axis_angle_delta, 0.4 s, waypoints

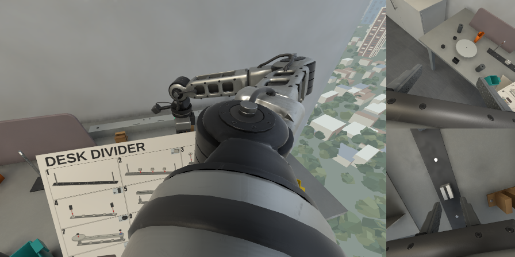R 225 -525 830, 3 0 -100, 42 -91 1, 38. L 472 249 1126, 62 -36 -70, -50 -87 0, 110. Base. Head -75 38. Camera 63 -83 1252, 20 -76 -62, -97 -26 0

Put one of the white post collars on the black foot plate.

right position: -3.9 -4.7 3.0; rotation: 0.02 -0.37 -0.93 25.1; gripper: 7.6
left position: 0.0 0.0 0.0
base: 0.0 0.0 0.0
